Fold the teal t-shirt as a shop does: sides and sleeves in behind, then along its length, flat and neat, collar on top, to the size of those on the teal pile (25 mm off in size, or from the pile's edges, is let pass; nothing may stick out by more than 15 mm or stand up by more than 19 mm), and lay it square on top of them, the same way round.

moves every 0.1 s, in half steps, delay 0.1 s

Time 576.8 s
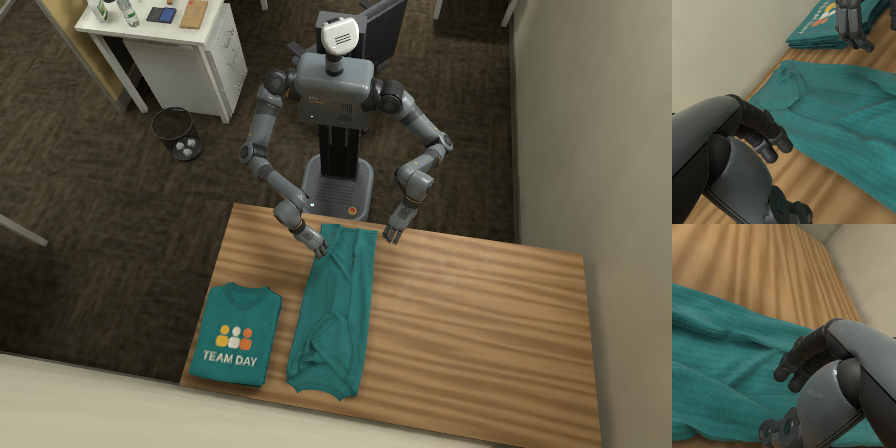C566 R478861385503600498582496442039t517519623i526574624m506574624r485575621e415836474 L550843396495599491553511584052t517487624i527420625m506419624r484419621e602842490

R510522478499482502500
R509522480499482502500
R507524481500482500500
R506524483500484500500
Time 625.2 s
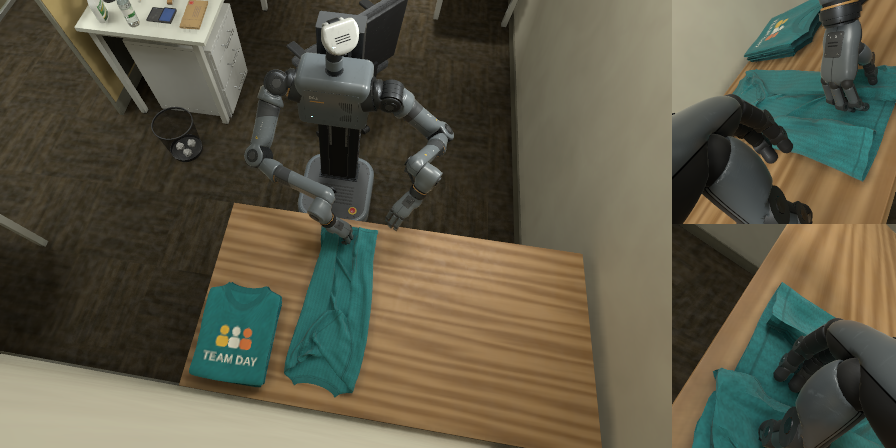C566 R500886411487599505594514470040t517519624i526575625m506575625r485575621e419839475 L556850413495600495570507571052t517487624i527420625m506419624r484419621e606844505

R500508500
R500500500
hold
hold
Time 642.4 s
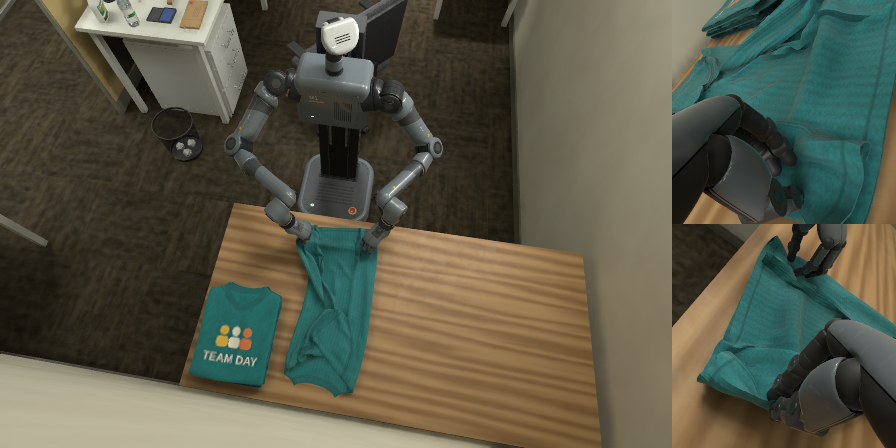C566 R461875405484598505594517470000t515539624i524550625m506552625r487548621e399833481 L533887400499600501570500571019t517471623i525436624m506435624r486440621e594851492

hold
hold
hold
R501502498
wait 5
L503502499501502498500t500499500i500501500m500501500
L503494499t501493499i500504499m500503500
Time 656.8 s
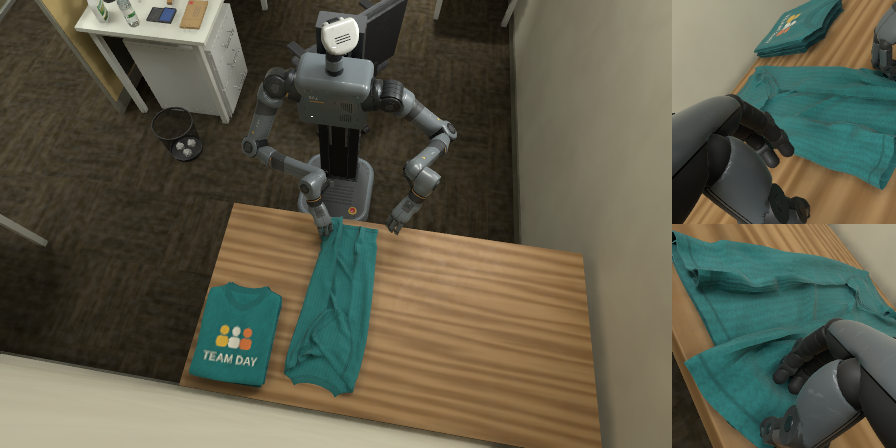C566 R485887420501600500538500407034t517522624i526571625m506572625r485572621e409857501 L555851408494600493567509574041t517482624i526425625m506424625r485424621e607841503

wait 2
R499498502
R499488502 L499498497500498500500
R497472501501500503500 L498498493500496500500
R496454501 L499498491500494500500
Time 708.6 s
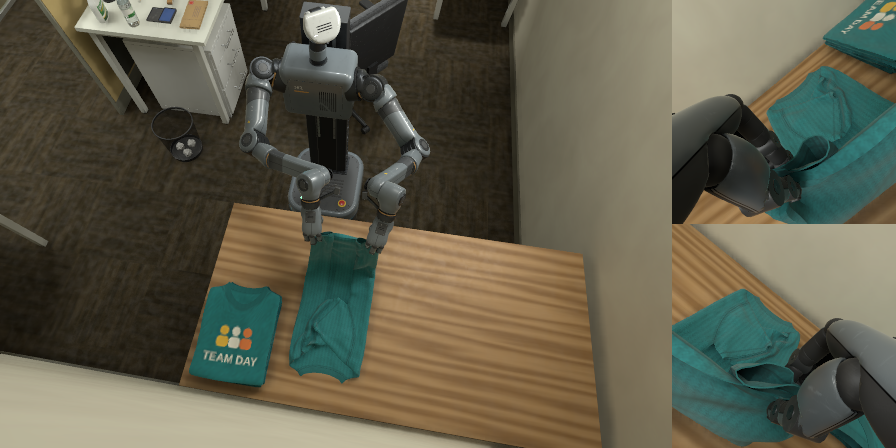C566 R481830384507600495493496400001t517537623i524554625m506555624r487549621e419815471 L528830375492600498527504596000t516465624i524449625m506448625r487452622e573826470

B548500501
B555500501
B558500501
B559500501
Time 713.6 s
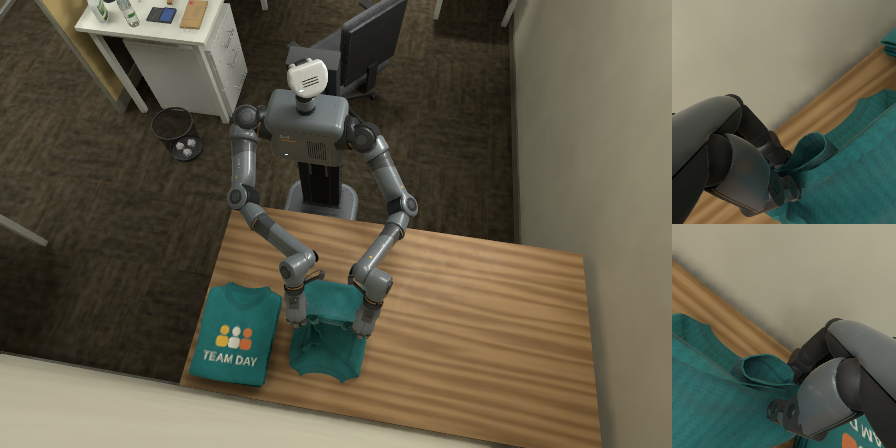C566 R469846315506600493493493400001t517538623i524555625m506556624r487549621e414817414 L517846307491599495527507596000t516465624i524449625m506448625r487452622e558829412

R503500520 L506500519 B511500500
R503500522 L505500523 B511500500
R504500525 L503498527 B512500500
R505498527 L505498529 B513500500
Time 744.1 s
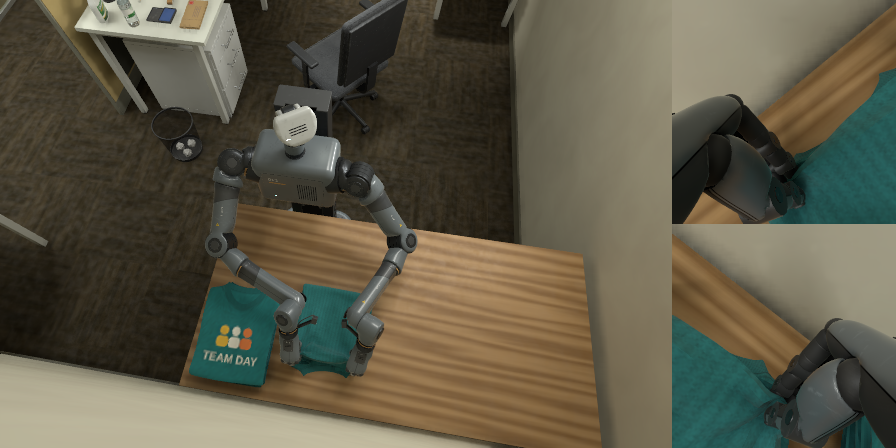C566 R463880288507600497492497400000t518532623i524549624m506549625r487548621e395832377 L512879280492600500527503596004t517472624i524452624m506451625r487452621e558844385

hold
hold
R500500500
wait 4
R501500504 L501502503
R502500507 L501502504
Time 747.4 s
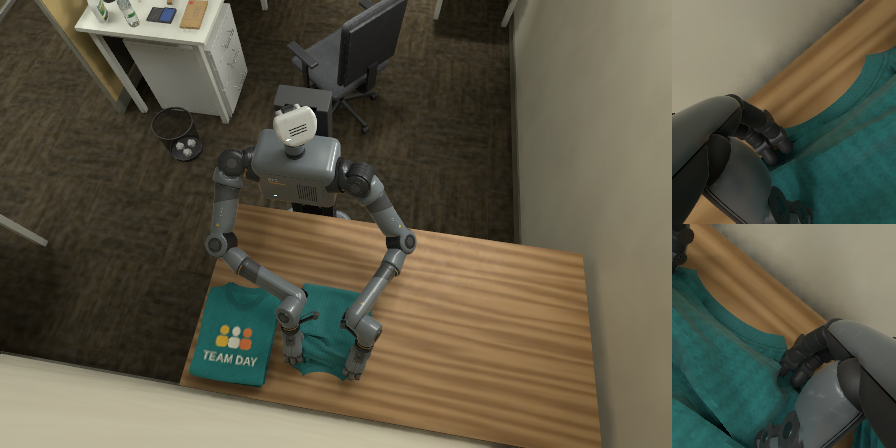C566 R464885295508600505494506400059t517508624i527583625m506584625r484580622e394835379 L512884282494600507527495596056t517490624i527418625m506418625r485421622e557845385

Rm500499500 Li500499500
Rt500504500i500498500r500498500
Rt501518501i499493500m500496500r500496500
Rt501530499i499487499m500494499
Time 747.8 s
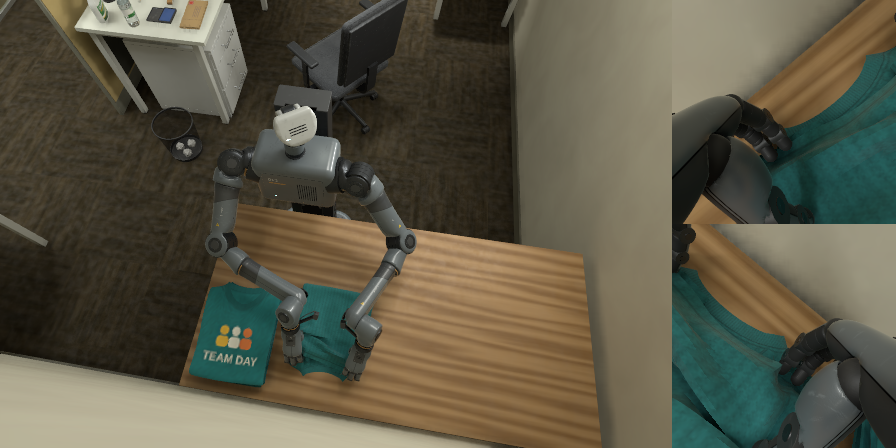C566 R464885295508600505494506400063t517504623i527583625m506584625r484582621e394835379 L512884282494600507527495596058t517491624i527416625m506416625r484416621e557845385

Rt502530496i499485498m500492498r500497500
Rt501517497i499489498m500491499r501493500
Rt500504499m500492500r501489500 L499500497
R499500497t499496502i500498501m500494501r501489500
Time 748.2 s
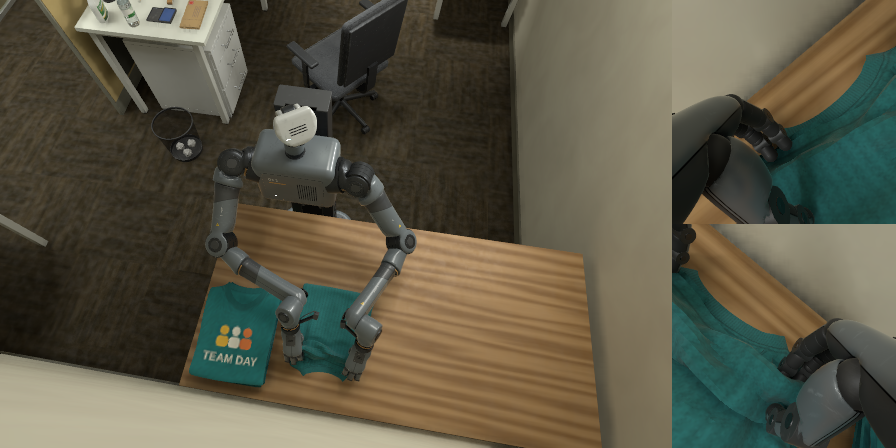C566 R464885295508600505494506400021t518534620i525567623m506574623r485575621e394835379 L512884282494600506527495596058t517491624i527416625m506416625r484416621e557845385

Rt499495502i500500501r501492499 L499500497
R499498496497500501500t499495502r500495499 L499500497503502499500
R499498496m500497500r500496500 L499498496
R499498496r500497500 L499498496
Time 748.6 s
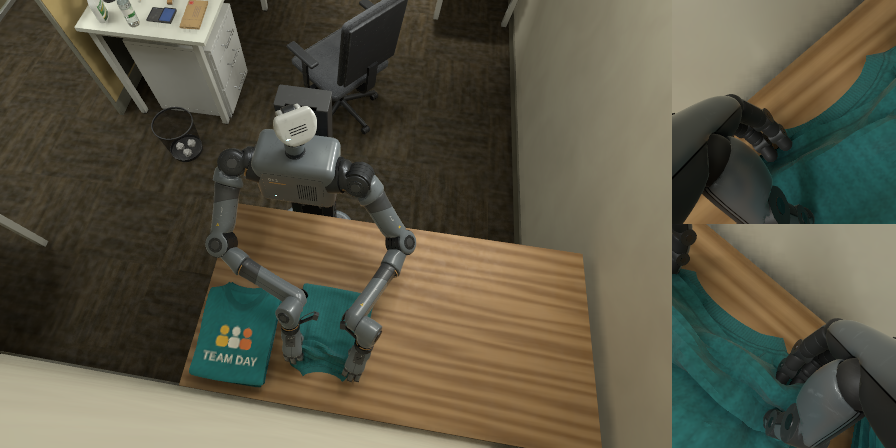C566 R464884294507600504494505400024t517528623i525567624m506569624r486565621e394835379 L512884282495600507528494596058t517491624i527416625m506416625r484416621e557844384

R498498495r500497500 L498498495
R498498493t500499500 L498498495
R498498493t500499500 L498498495
R498496493t500499500 L500498494
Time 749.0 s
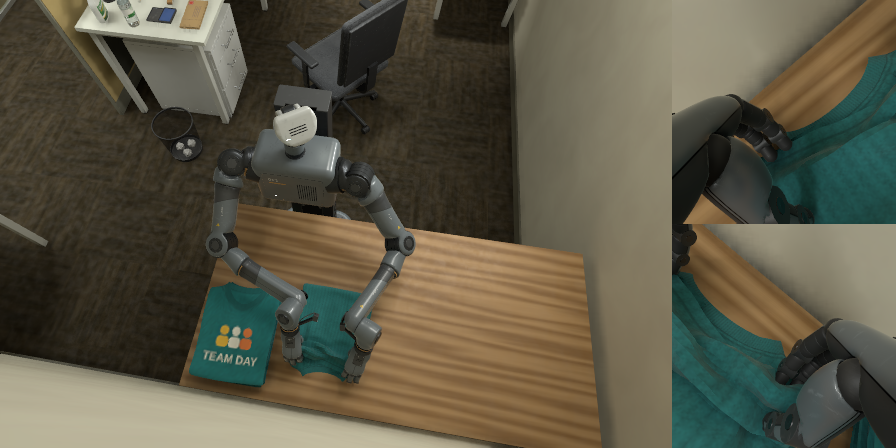C566 R464884293507600504494505400024t517526623i525567624m506567624r486562621e395834378 L511884281495600508528494596058t517491624i527416625m506416625r484416621e556844382

R499496491e500488494 L500496494
R498494489t500499500 L499496496
R498492489 L499494496
R498490489 L498490493
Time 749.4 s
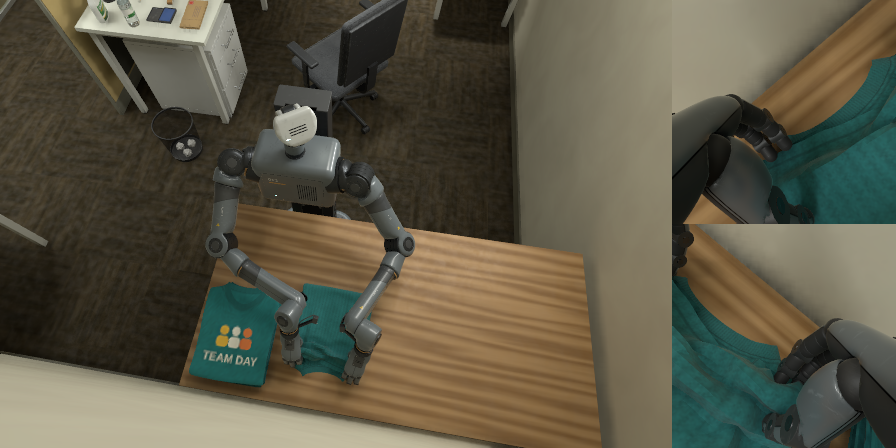C566 R463883291507600504494505400026t517525623i525567624m506567624r486562621e395832377 L511883279495600508528494596058t517491624i527416625m506416625r484416621e555843381

R496488486 L499486491
R497484484 L499486491
R498484482 L501486492
R497486484 L500486494
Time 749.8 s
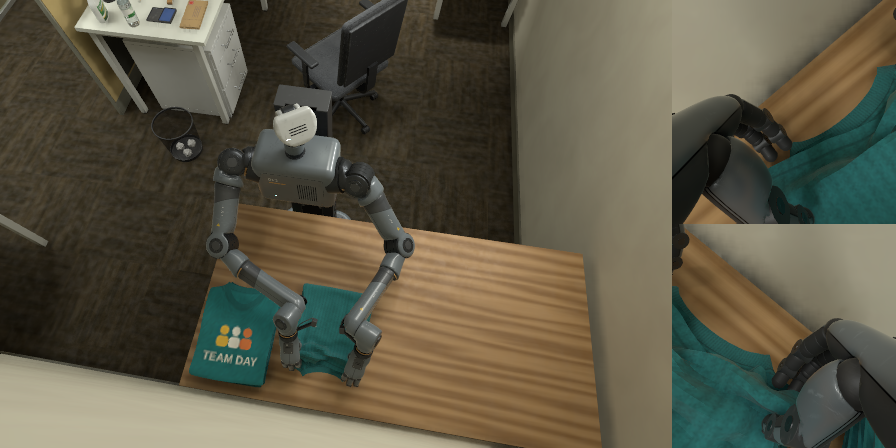C566 R462880288507600504494505400026t517525623i525567624m506567624r486562621e396830376 L511880278495600508528494596058t517491624i527416625m506416625r484416621e555842380

R498488487i500500501 L499486496
R497490490 L499490496
R498492493
L500498500
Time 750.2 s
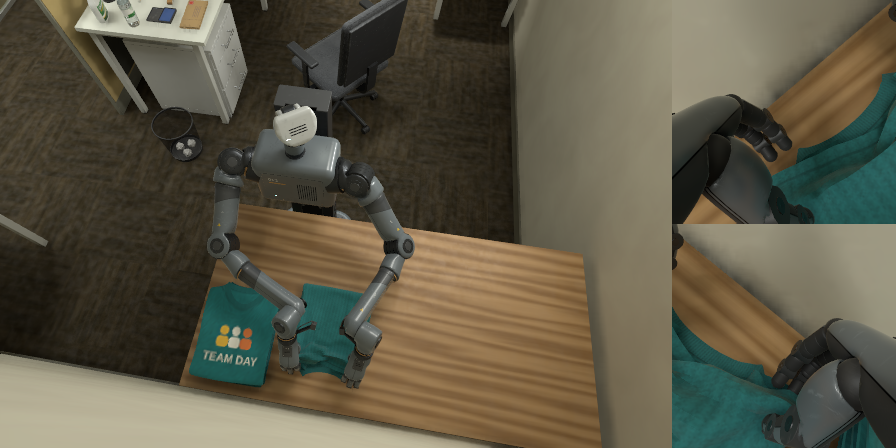C566 R462878285507600504494505400026t517525623i525567625m506567624r486562621e398828375 L511878276495600508528494596058t517491624i527416625m506416625r484416621e554841378

Rr500499500
Rt500497501i500505500m500505501r499510500
Rt500491501i501511500m500510501r499514500 L500500500
Rt500486500i501515500m500515500r498518500
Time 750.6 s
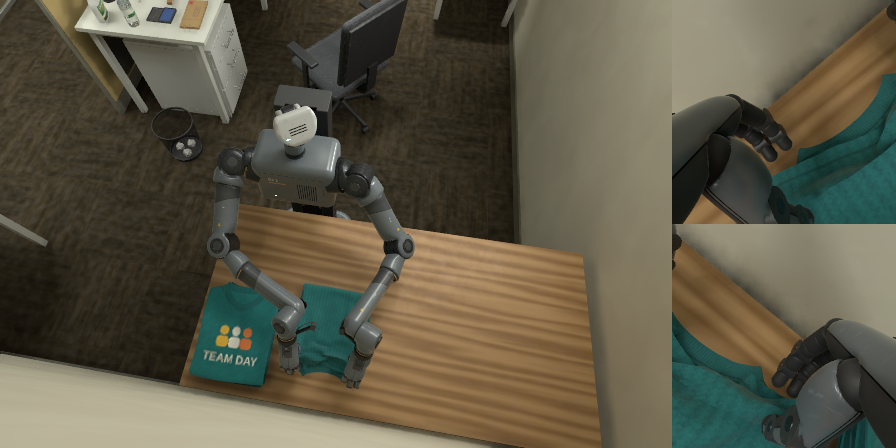C566 R462878285507600504494505400031t517523624i526569625m506570625r486567621e398828374 L511878276495600508528494596058t517491624i527416625m506416625r484416621e554841378

Ri501512500r499512500
Rr499508500
hold
Rm500501500
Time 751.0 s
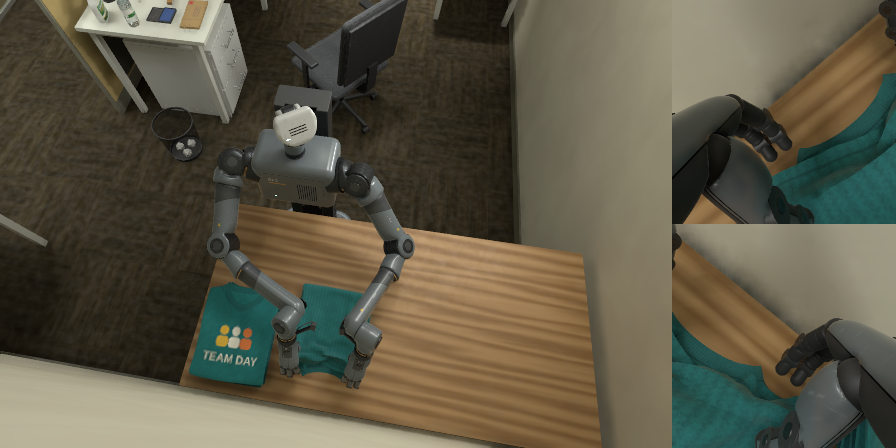C566 R462878285507600504494505400056t517511623i527583625m506583624r484582621e398828374 L511878276495600508528494596058t517491624i527416625m506416625r484416621e554841378

hold
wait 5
R501500503497500501500 L499500502496498499500
R504500506493500502500 L498500506492498499500
R507500511487500506500 L497500509485500499500
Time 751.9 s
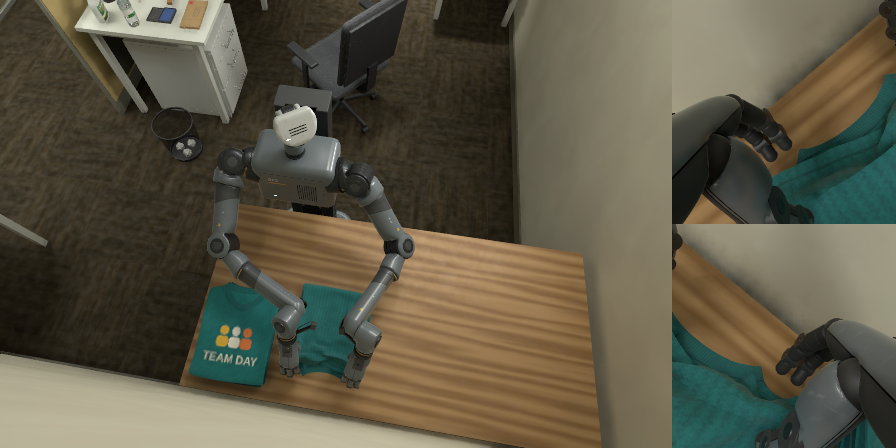C566 R462878285506600503493503400057t517510623i527584625m506583624r484583621e398828375 L511878276495600506527496596058t517491624i527416625m506416625r484416621e554841379

R508500513482500509500 L496500511479500499500
R507502515480500508500 L497502516477498500500
R507504515478502507500 L497504516476498502500
R506506513476502507500 L495506513475500504500
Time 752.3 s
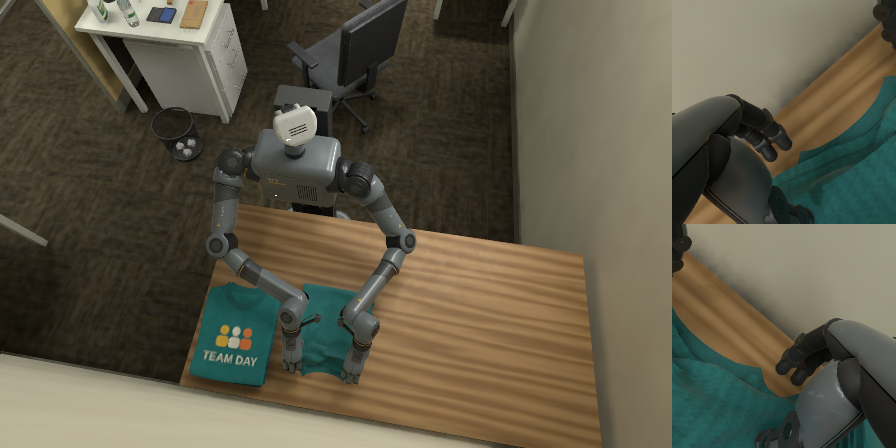C566 R464878287501599490493490401057t517510623i527584625m506583624r484583621e396831376 L510878279496599490527510596058t517491624i527416625m506416625r484416621e557845385

R507506511477500505500 L498506512477500505500
R505510510478500503500 L498508512477500505500
R505514510478500501500 L498512512479500505500
R504514508485500501500 L499512508485500505500
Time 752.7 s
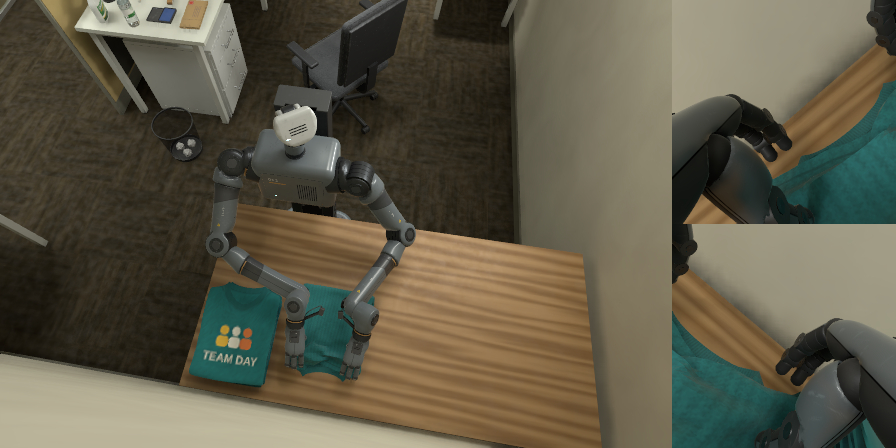C566 R465880289498596472493472404057t517510623i527584625m506584624r484583621e394835379 L509880281492596473527528592058t517491624i527416625m506416625r484416621e558851395

R503510503491498501500 L499510504490500503500
R502506501496498501500
hold
hold
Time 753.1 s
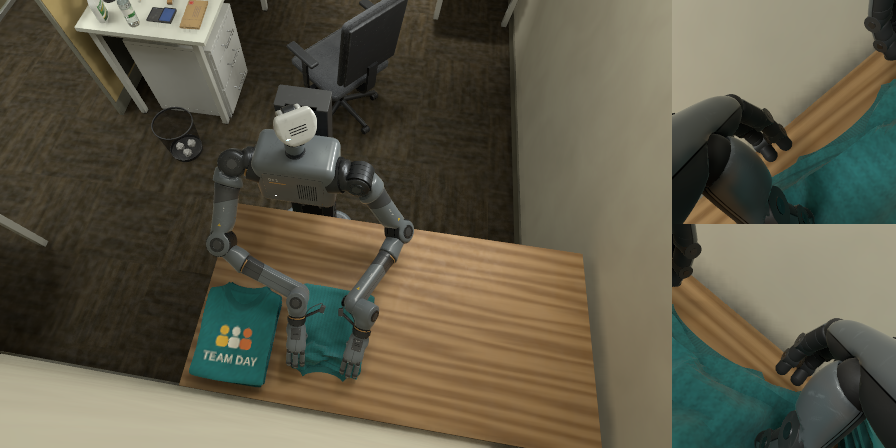C566 R465881290498594466494466406057t517510623i527584625m506584624r484583621e393838381 L509881281491594467526534590058t517491624i527416625m506416625r484416621e557854400

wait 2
L500502500
R500502500
R500504500 L500502500
R500506500 L500502500
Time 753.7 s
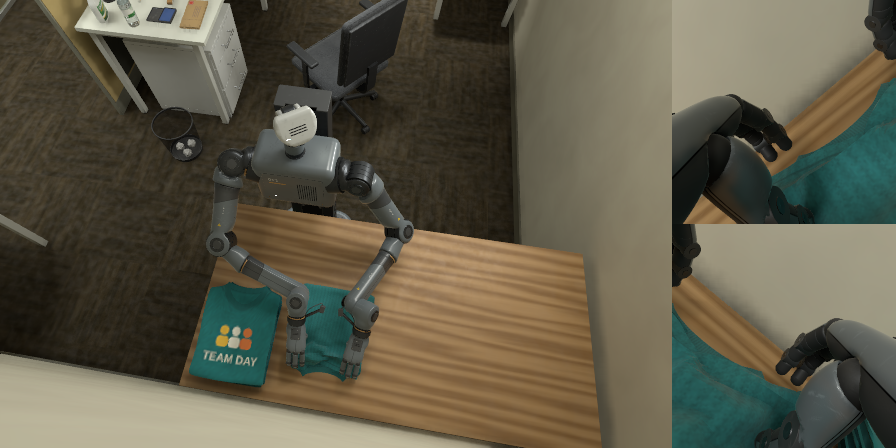C566 R465882290498594466494466406057t517510623i527584625m506584624r484583621e393838381 L509882281491594467526534590058t517491624i527416625m506416625r484416621e557854400

L499502502
R499502502 L499502502
R501500504 L501502504
R500500506 L502500507
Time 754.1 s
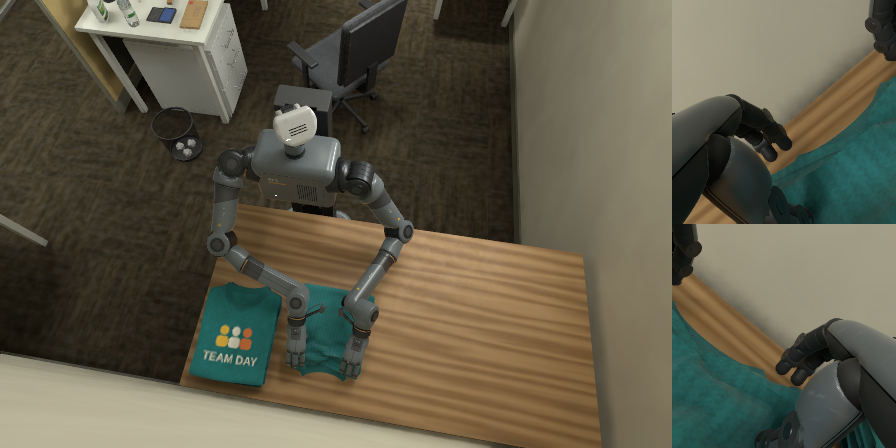C566 R465882290498594466494466406057t517510623i527584625m506584624r484583621e393838381 L509882281491594467526534590058t517490624i527416625m506416625r484416621e557854400

R501500509 L503500510
R502500511e496498499 L503500510
R502500511t501499500e496498501 L502500511
R502500511e496500501 L502500511t500500499
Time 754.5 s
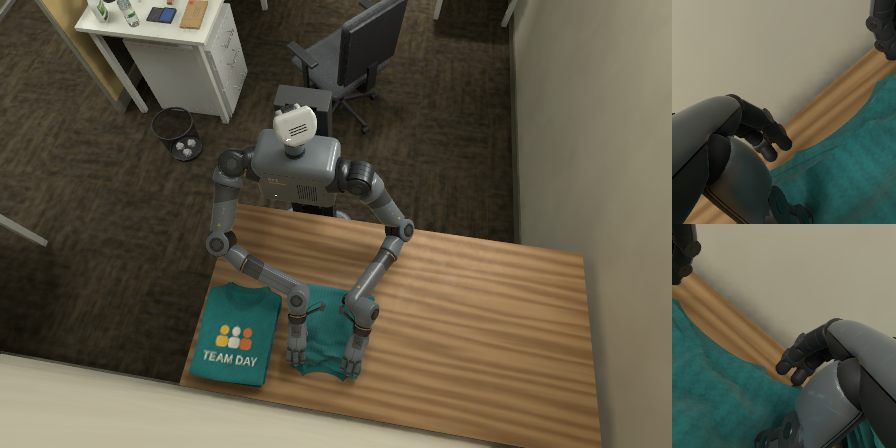C566 R466882292498594466494466406057t517510623i527584625m506584624r484583621e393838381 L510882283491594467526534590057t517490624i527416625m506416625r484416621e558854402

R501500509 L501500509
R500500506 L500500506
Lt500501500
Rt499500500
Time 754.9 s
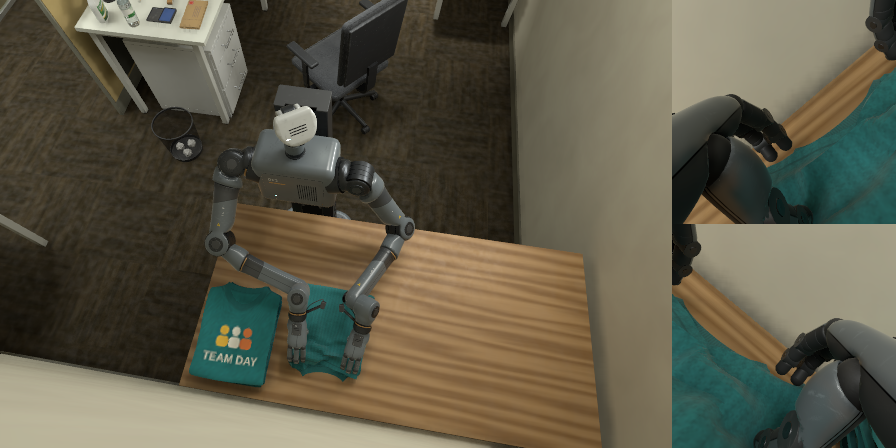C566 R466882294498594466494466406057t517510623i527584625m506584624r484583621e392838382 L510882285491594467526534590056t517489623i527416625m506416625r484416621e559854403

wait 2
Lt500502500
Lt500502501
Rt500499501
R501500503 L501500503
R501500504 L501500504
R502502507 L502502507
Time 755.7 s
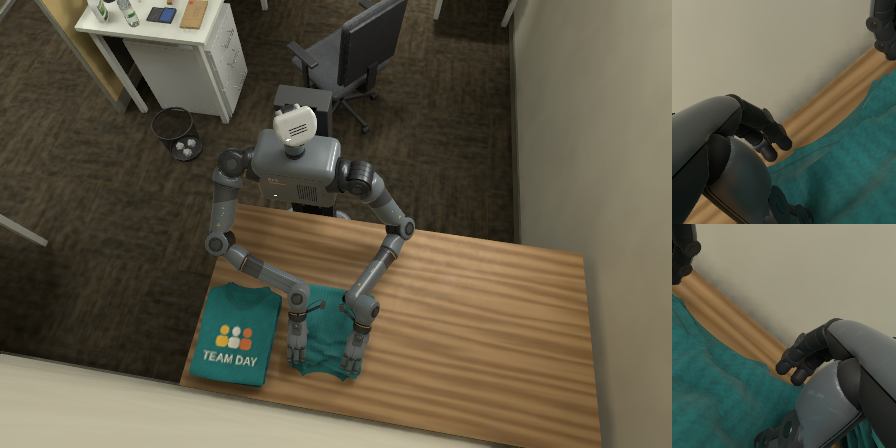C566 R466882294498594466494466406058t517510624i527584625m506584624r484583621e392838382 L510882285491594467526534590058t517490624i527416625m506416625r484416621e559854403

R502502507 L501502509
R501500509t500499499 L501500509
R502500511 L503500510
R502500511 L503500510
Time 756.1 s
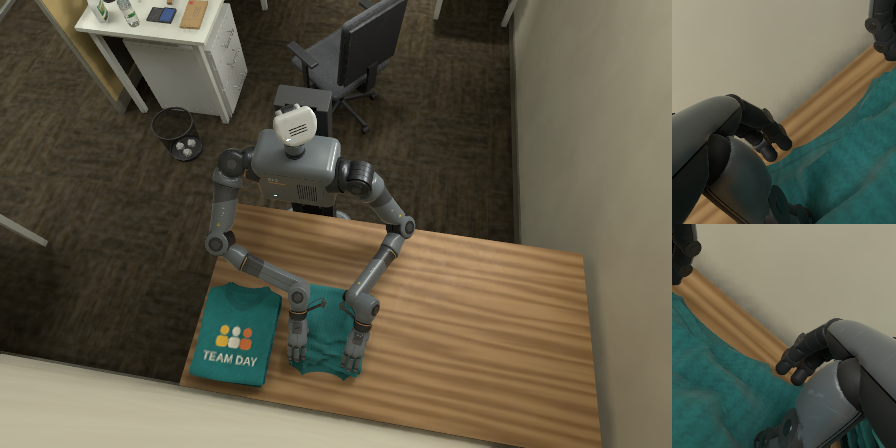C566 R466883295498594466494466406057t517510624i527584625m506584624r484583621e391839382 L510882287491594467526534590057t517490624i527416625m506416625r484416621e559854405

R502500511 L502500511
R500500511 L502500511499498502500
R502500511 L502500511
R503500510 L500500511t501501499
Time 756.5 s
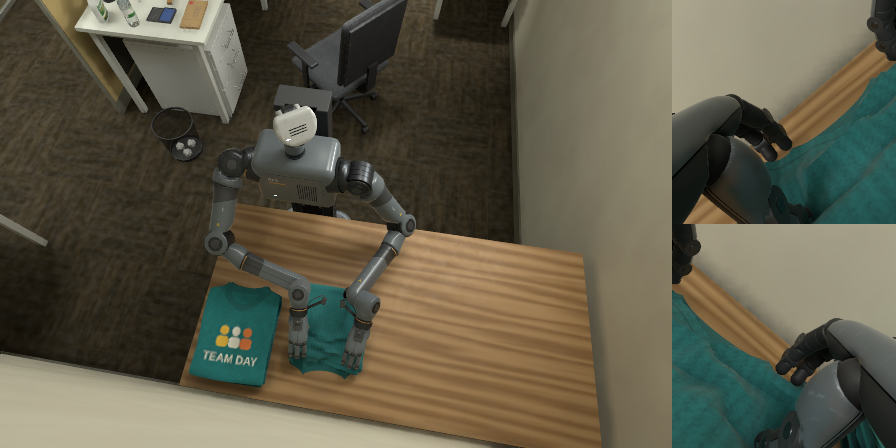C566 R467883298498594466494466406057t517510623i527584625m506584624r484583621e391840383 L511882289491594467525534591057t517490624i527416625m506416625r484416621e560855407

R502500507 L501500509
R500500506 L502500507
R501500504 Lt500502500
hold
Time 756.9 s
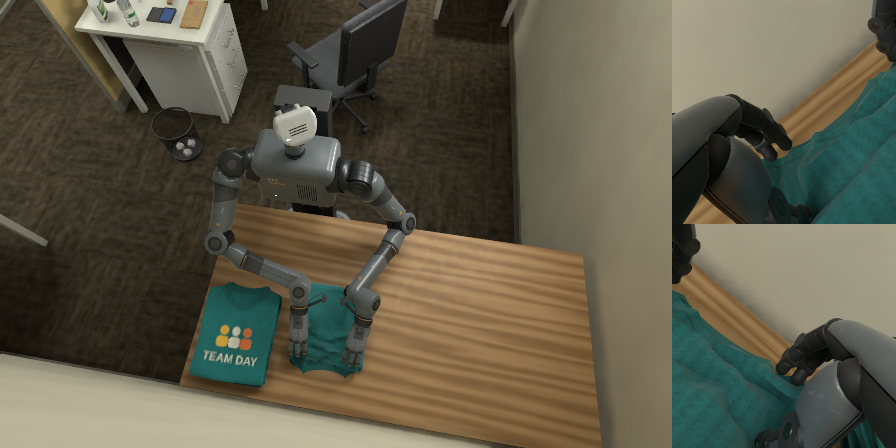C566 R467883299498594466494466406058t517510623i527584625m506584624r484583621e390840383 L511882291490594467525534591057t517490623i527416625m506416625r484416621e560855409

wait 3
Lt499501500
hold
R500494500 L500496500501500498500
R499488497504502499500 L501490498505502498500
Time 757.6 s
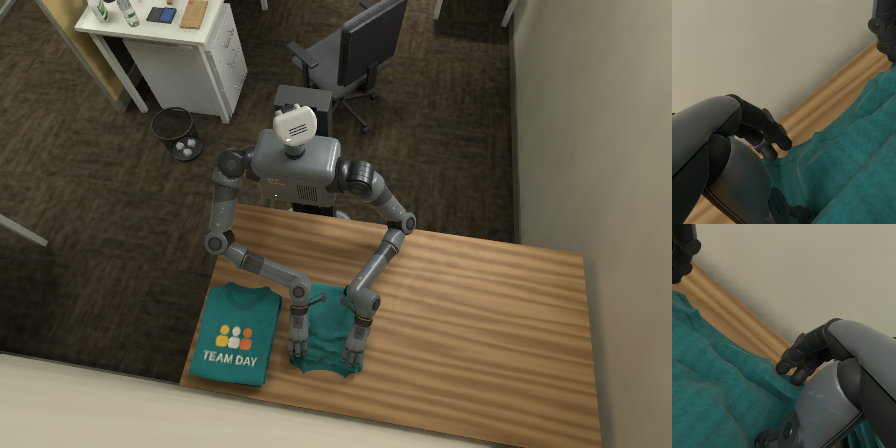C566 R467883300498594467494466406058t517510623i527584625m506584624r484583621e390840383 L511882291491594467525534591058t517490623i527416625m506416625r484416621e561855409

R496478494509502499500 L499478496509502499500
R496470492512500496500 L501472492511500498500
R494474487514500496500t500501500 L500476487514500496500t500499500
R493484485516500497500 L499486485518502498500e509472457
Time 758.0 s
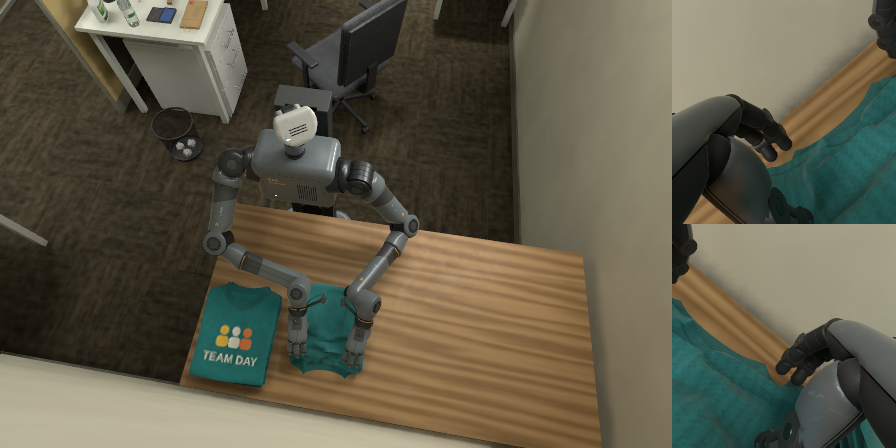C566 R466878298500596473493473404058t517509623i527584625m506584624r484583621e390838382 L511878290492596474526527593058t517491623i527416625m506416625r484416621e562852405

R493492483518500496500 L500492481518502498500e505472455
R494496481518500496500 L501494479518500498500e499476455
R493496478517500495500 L499498478518500498500
R492496476517500495500e509480486 L498498476518500498500
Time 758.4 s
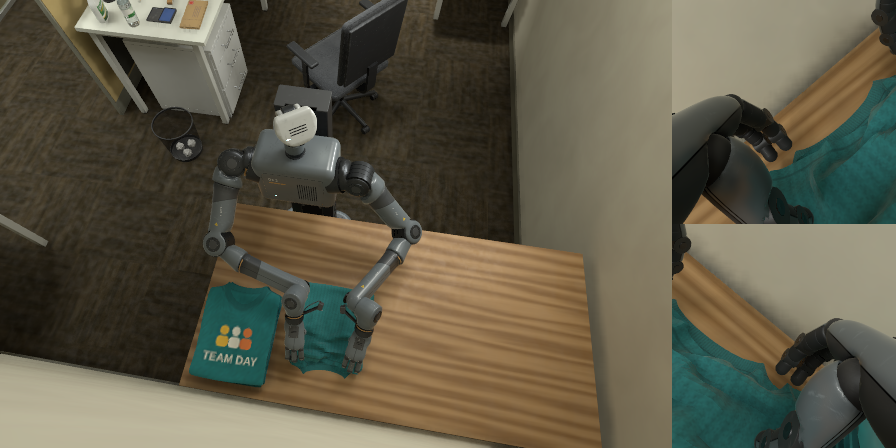C566 R465876295502599486493486401057t517510623i527584625m506584624r484583621e392835380 L511876286493599487527514595058t517490623i527416625m506416625r484416621e563846395

R490496473517500495500e512476483 L499498472518500498500
R491498471517500495500 L500498470518502498500
R492498474514498496500 L499498472515502499500
R493498476512498496500 L498498476511500500500
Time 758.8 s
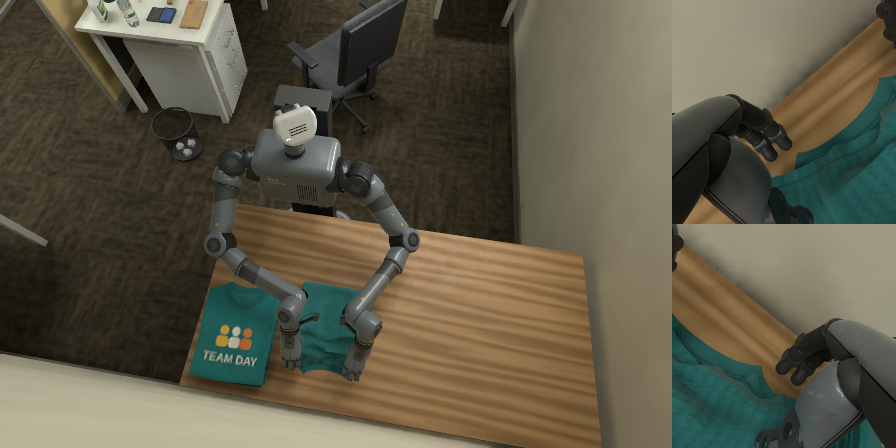C566 R463876289505600499492499400057t517510623i527584625m506584624r484583621e394831376 L511876281495600501528501596058t517490623i527416625m506416625r484416621e560842385

R495498483508500496500 L499498485509500499500
R497500490505500498500 L499498491
L499500496
R500498500 L501500498500500500500
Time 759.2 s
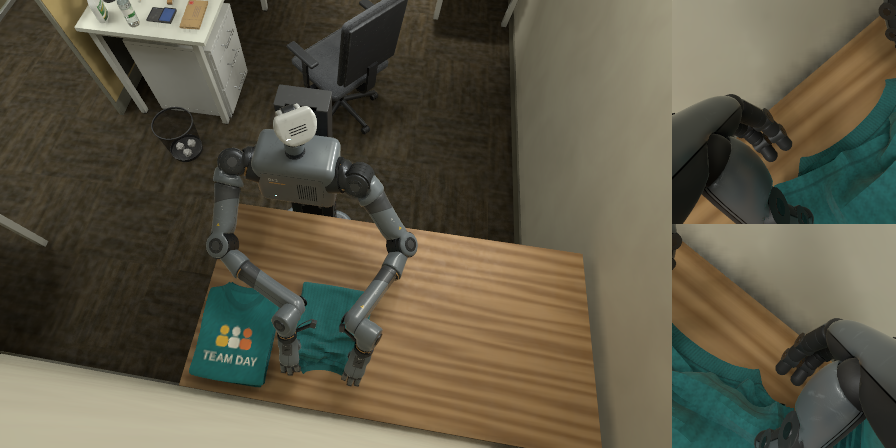C566 R462876286507600505493505400057t517510623i527584625m506584624r484583621e397829375 L511876278495600506528495596058t517490623i527416625m506416625r484416621e557840379

L500498500
hold
L500500500
R497502501 L502504501
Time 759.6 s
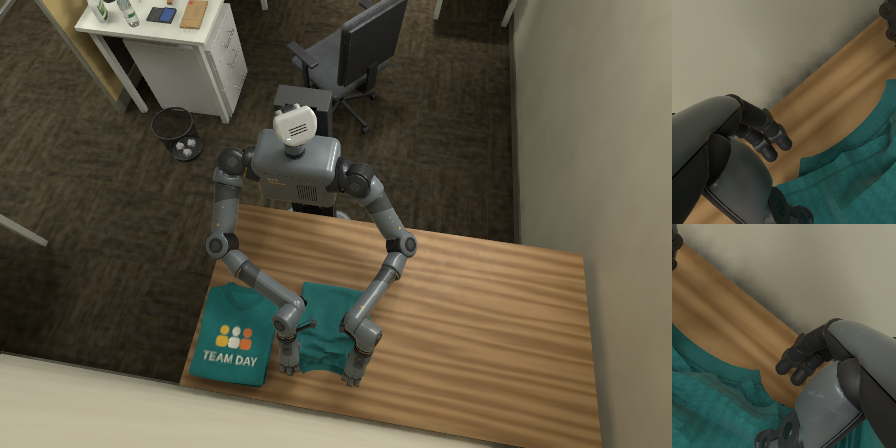C566 R462876286507600505493505400057t517510623i527584625m506584624r484583621e397828375 L511876278495600506528495596058t517490623i527416625m506416625r484416621e557840379

R497506501502500501500 L503506503503500499500
R497510501 L503508503
R499510502502500501500 L504508501
R499510504 L504510501502500501500
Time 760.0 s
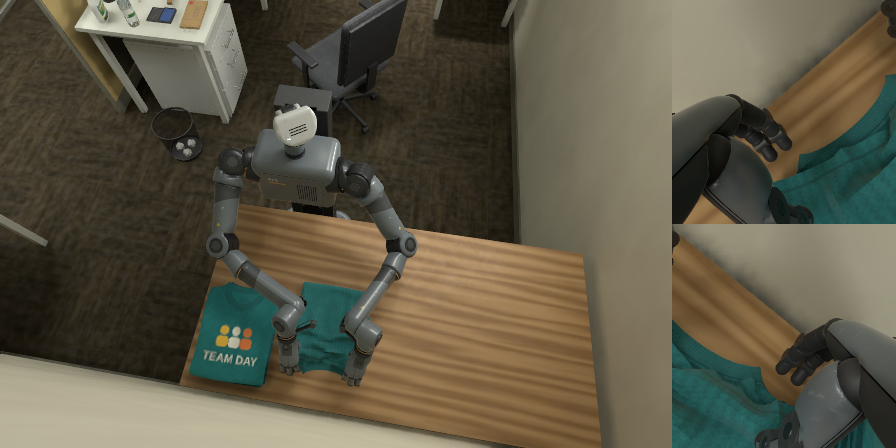C566 R462877286507600506493506400057t517510623i527584625m506584624r484583621e397829375 L512877278495600508528494596058t517490623i527416625m506416625r484416621e557840379

R499510504 L503510503
R497512503503500499500 L503510503
R497512501 L504510501501500498500
R497510501 L504510501503500499500
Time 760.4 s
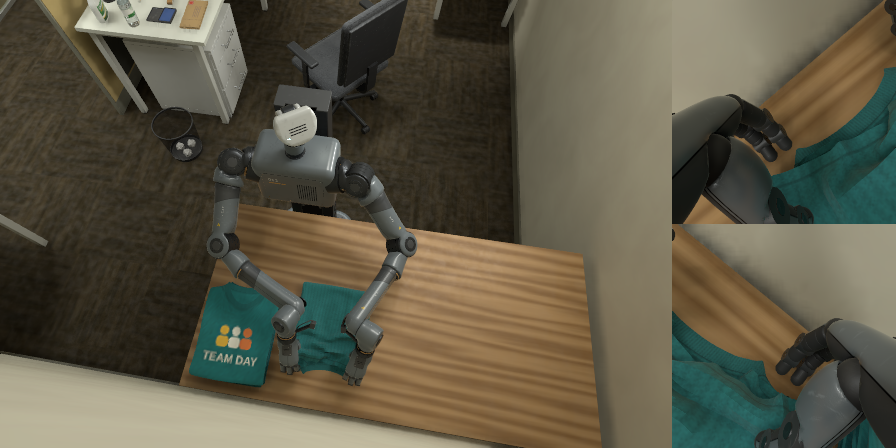C566 R461880287507599507493508401057t517510623i527584625m506584624r484583621e397830375 L512879279495600508528493596058t517490623i527416625m506416625r484416621e557840380

R499510502 L502510501
R499512502 L499510502
R500512500 L499510502
R500510500 L500510500
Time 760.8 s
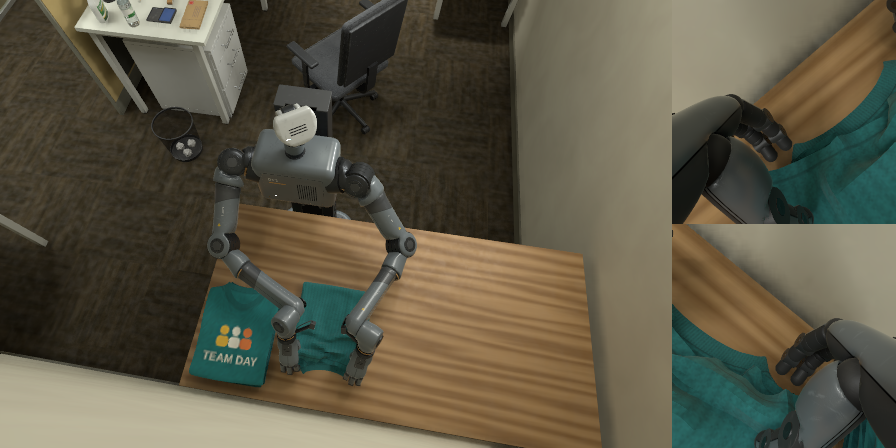C566 R461882287507599507493508401057t517510623i527584625m506584624r484583621e398831376 L513882279496599510528492596058t517490623i527416625m506416625r484416621e556841380

R500510500 L500512500
R498512499 L500512500
R500512500 L500512500
R500510500 L499510502
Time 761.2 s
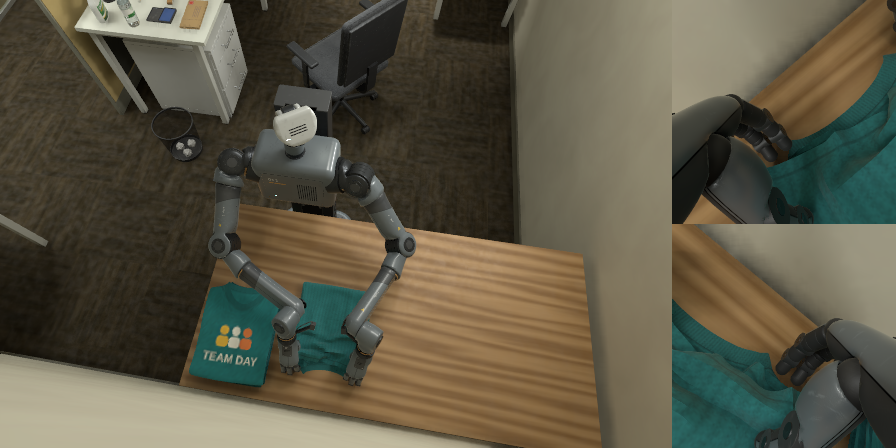C566 R461885287507599507493508401057t517510623i527584625m506584624r484583621e398831376 L513884279496599509528492596058t517490623i527416625m506416625r484416621e556842380

R499508502 L499508502
R499508502 L500506500
L500504500
Rt500499500
